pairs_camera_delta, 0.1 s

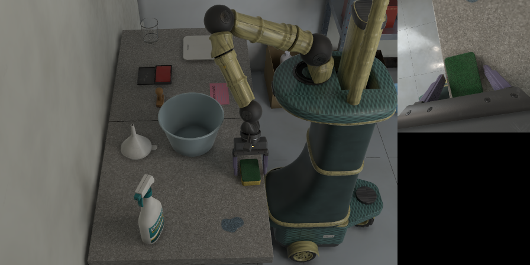R 179 134 1747, 3 91 41, -100 4 -1, 90. Camera 1409, -3 -67 -74

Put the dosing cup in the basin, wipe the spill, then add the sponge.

position x=+0 y=+0 z=+0 rotation rx=+0.1 ry=+0.1 rz=+0.0
